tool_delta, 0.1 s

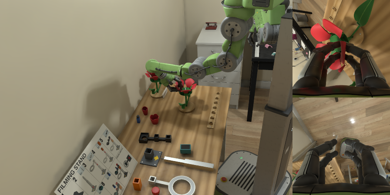R 674 832 1732, 0 100 0, 83 0 -56, 18, tips 18 -17 147, 18 17 147, -18 17 147, -18 -17 147. L 84 915 1400, 58 80 15, -77 60 -22, 0, tips 18 7 146, 18 -7 146, -18 -7 146, -18 7 146. Base. Camera 1094, -8 56 82, 99 14 0

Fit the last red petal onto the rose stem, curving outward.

R500500500500500500501i500500500m500500500r500500500 L500502502500500500500t500479488i500531480m500531480r500469480 B500500500
